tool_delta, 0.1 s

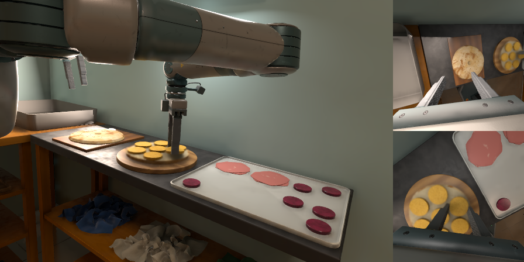R -60 245 822, 0 100 0, 27 0 -96, 57. L -506 83 1121, 23 96 -14, 81 -27 -52, 80. Base. Camera 307, 2 22 98, 100 -8 0

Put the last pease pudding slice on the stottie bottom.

R499499512500500500499 L500500500 B500500500
